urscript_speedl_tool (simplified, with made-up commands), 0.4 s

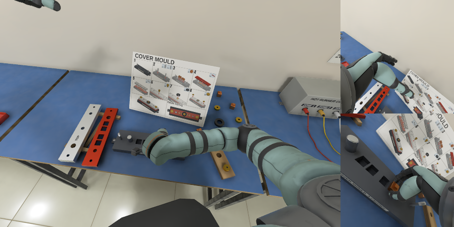R -20 540 279, 0 100 3, 12 -3 99, 23, tips 12 22 104, 20 58 105, 5 58 105. L -207 69 288, 61 52 60, 73 -7 -68, 81, tips 13 10 103, 18 -89 104, 3 -89 105. Base. Head -16 45. Camera 580, 2 77 63, 100 -3 0

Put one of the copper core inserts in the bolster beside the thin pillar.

right: speedl(in_tool([-0.001, 0.001, -0.033, 0.00, 0.00, 0.00]), a=5)
right: rq_move(174)
right: set_thumb([0.000, -0.003, 0.002])
right: set_index([0.000, 0.002, 0.000])
right: set_middle([0.000, 0.004, 0.000])
left: speedl(in_tool([0.000, 0.000, 0.000, 0.00, 0.00, 0.00]), a=5)
left: rq_move(0)
left: set_thumb([0.000, 0.000, 0.000])
left: set_index([0.000, 0.000, 0.000])
left: set_middle([0.000, 0.000, 0.000])
set_base([0.000, 0.000, 0.000])
set_head([0.00, 0.00])
